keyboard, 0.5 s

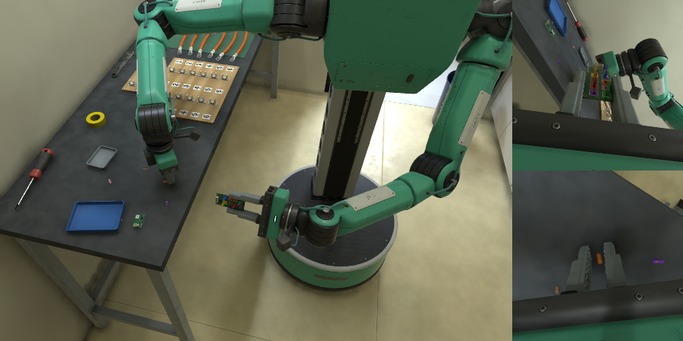R -239 811 676, 0 100 0, 42 0 -91, 16. L -50 717 519, -95 1 31, 15 -87 47, 29. Camera 1679, 0 76 65, 100 0 0

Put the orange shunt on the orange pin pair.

R> f7 L> x29
